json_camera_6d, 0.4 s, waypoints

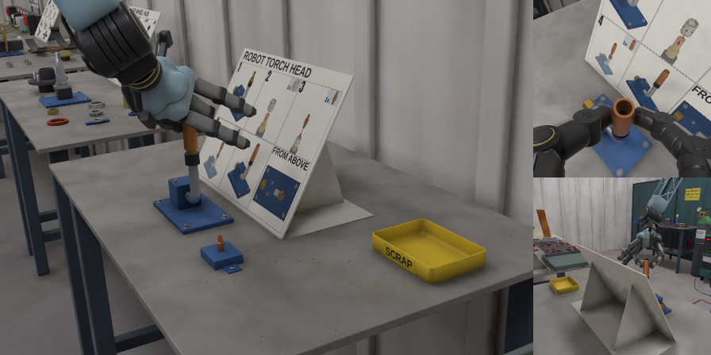R -140 -94 1176, 26 36 90, 95 6 -30, 18, tips 0 -21 175, 30 109 169, 0 20 177, -30 108 170. Camera 486, -5 -94 -34
{"arm": {"position": [-0.140, -0.094, 1.176], "rotation": [0.159, -0.933, 0.323, 0.952, 0.058, -0.302], "gripper": 0.018, "thumb": [0.000, -0.021, 0.175], "index": [0.030, 0.109, 0.169], "middle": [0.000, 0.020, 0.177], "ring": [-0.030, 0.108, 0.170]}}

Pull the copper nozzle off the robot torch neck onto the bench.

{"arm": {"position": [-0.152, -0.157, 1.149], "rotation": [0.157, -0.933, 0.323, 0.952, 0.056, -0.301], "gripper": 0.003, "thumb": [0.000, 0.007, 0.160], "index": [0.030, 0.103, 0.172], "middle": [0.000, -0.023, 0.152], "ring": [-0.030, 0.102, 0.173]}}
